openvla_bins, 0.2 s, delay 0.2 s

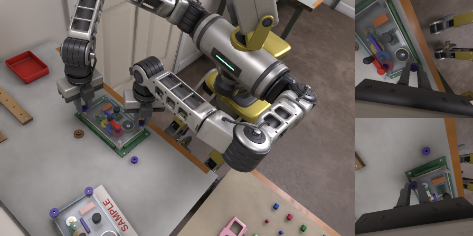R -280 -34 830, -18 59 78, 75 -43 50, 19. L -108 10 837, -18 59 78, 96 -5 26, 19. Base. Camera 737, 18 -59 -78

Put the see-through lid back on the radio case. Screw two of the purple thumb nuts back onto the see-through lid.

128 128 128 128 126 126 78 128 128 128 128 127 126 78 128 128 128
